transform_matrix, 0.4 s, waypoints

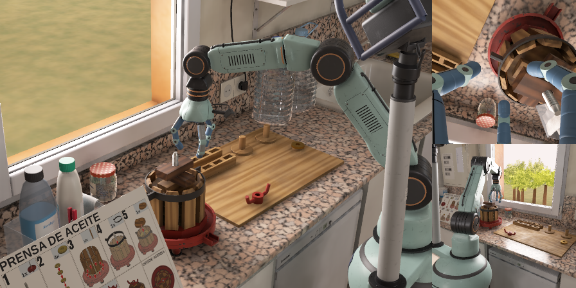R 521 234 251, 0 3 -100, 4 100 3, 67, tips 0 -41 146, 36 21 146, -36 21 147. Base. Camera -495 1439 1060, 55 -70 -45, -77 -63 4
matrix: -0.999 0.037 -0.001 0.521 0.037 0.999 0.031 0.234 0.002 0.031 -1.000 0.251; gripper: 0.067; thumb: 0.000 -0.041 0.146; index: 0.036 0.021 0.146; middle: -0.036 0.021 0.147
base: 0.000 0.000 0.000

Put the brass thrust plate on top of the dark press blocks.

matrix: -0.882 0.471 -0.005 0.522 0.471 0.882 0.021 0.077 0.014 0.016 -1.000 0.212; thumb: 0.000 -0.042 0.146; middle: -0.037 0.021 0.147
